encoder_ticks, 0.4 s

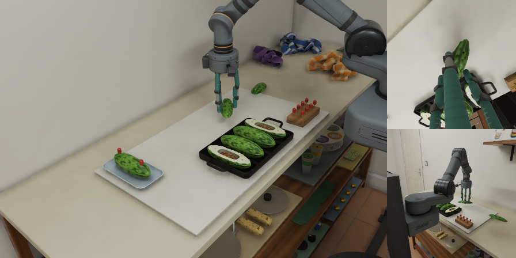R joints 19 -44 44 88 -16 56 2, 593 123 79, 0 -1 -100, 14 -99 1, 57. Torso joints 807. Base. Camera -146 1034 671, 61 -61 -51, -73 -68 -6
2262,1553,2554,3048,1871,2682,2073,57,807,0,0,2048

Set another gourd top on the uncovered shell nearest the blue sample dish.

2243,1526,2521,3099,1878,2662,2321,56,807,0,0,2048
